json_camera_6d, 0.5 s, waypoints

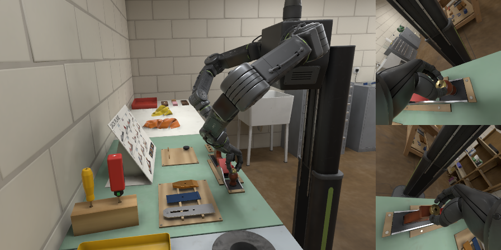R 143 49 1190, 3 96 27, 85 11 -51, 26, tips 12 20 104, 20 62 105, 6 56 105, -8 33 55, -18 33 50. L 178 174 969, 3 96 27, -84 17 -51, 19, tips 15 -25 104, 20 -55 105, 5 -57 105, -8 -34 53, -18 -33 48. Base. Camera 1357, -3 -96 -27
{"right": {"position": [0.143, 0.049, 1.190], "rotation": [0.526, -0.246, 0.814, 0.850, 0.113, -0.515], "gripper": 0.026, "thumb": [0.012, 0.020, 0.104], "index": [0.020, 0.062, 0.105], "middle": [0.006, 0.056, 0.105], "ring": [-0.008, 0.033, 0.055], "little": [-0.018, 0.033, 0.050]}, "left": {"position": [0.178, 0.174, 0.969], "rotation": [0.535, 0.213, -0.817, -0.844, 0.165, -0.510], "gripper": 0.019, "thumb": [0.015, -0.025, 0.104], "index": [0.020, -0.055, 0.105], "middle": [0.005, -0.057, 0.105], "ring": [-0.008, -0.034, 0.053], "little": [-0.018, -0.033, 0.048]}, "base": [0.000, 0.000, 0.000]}

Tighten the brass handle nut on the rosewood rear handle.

{"right": {"position": [0.144, 0.049, 1.190], "rotation": [0.885, -0.155, 0.440, 0.465, 0.226, -0.856], "gripper": 0.017, "thumb": [0.013, 0.028, 0.103], "index": [0.020, 0.059, 0.105], "middle": [0.005, 0.052, 0.104], "ring": [-0.008, 0.034, 0.053], "little": [-0.017, 0.033, 0.049]}, "left": {"position": [0.177, 0.172, 0.970], "rotation": [-0.257, 0.263, -0.930, -0.966, -0.038, 0.256], "gripper": 0.001, "thumb": [0.011, -0.036, 0.101], "index": [0.019, -0.050, 0.104], "middle": [0.005, -0.051, 0.103], "ring": [-0.008, -0.034, 0.051], "little": [-0.017, -0.033, 0.045]}, "base": [0.000, 0.000, 0.000]}
